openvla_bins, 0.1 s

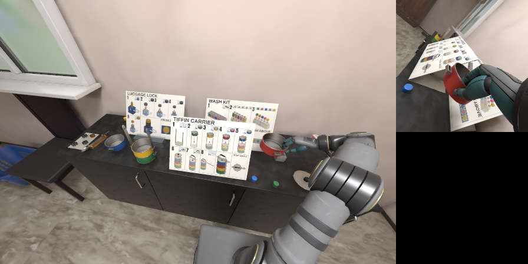R 400 83 599, -29 56 77, -76 -62 16, 0, tips 14 34 105, 17 47 105, 4 45 104. Base. Head 10 42. Camera 654, 0 -75 -66

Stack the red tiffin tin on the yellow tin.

127 120 114 128 128 128 0 128 128 128 128 128 128 128 128 128 128 128 128 128 128
